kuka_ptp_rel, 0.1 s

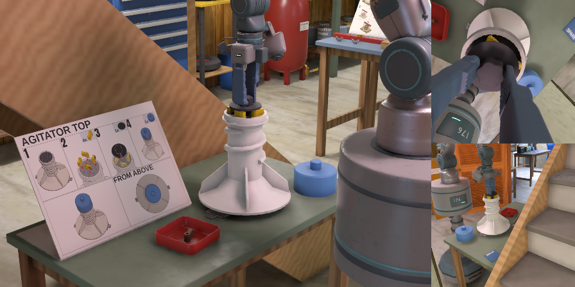R joints -11 27 114 0 39 163, 511 96 291, 0 0 -100, 48 -88 0, 36. Torso joints 255. Base. Camera -925 1053 778, 81 -48 -34, -51 -86 0

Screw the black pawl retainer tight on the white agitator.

PTP_REL {A1 0.05, A2 0.01, A3 -0.01, A4 0.00, A5 0.00, A6 -0.05}
GRIP(0.0)
